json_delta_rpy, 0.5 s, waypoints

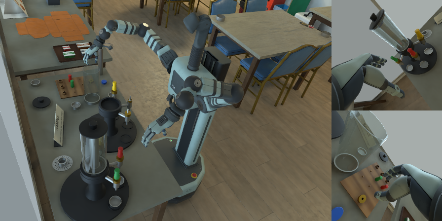R 488 -479 938, 1 1 -100, 99 15 1, 45, tips 12 10 104, 20 68 105, 5 68 106, -8 34 55. L 502 398 1141, 0 -1 -100, -100 -6 0, 81, tips 13 10 103, 18 -89 104, 3 -89 105, -11 -90 102. Base. Camera 918 996 1939, -45 -60 -66, -87 47 16

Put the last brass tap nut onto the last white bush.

{"right": {"position": {"x": -3.4, "y": -41.0, "z": -144.1}, "rotation": {"roll": -0.2, "pitch": 0.3, "yaw": -8.7}, "thumb": {"thumb_x": 0.1, "thumb_y": -0.2, "thumb_z": 0.0}, "index": {"index_x": 0.0, "index_y": 0.2, "index_z": 0.0}, "middle": {"middle_x": 0.0, "middle_y": 0.1, "middle_z": 0.0}, "ring": {"ring_x": 0.0, "ring_y": 0.0, "ring_z": 0.1}}, "left": {"position": {"x": -0.1, "y": -0.3, "z": 0.1}}, "base": {"forward": -0.1, "left": -0.1, "turn_left": 0.0}}
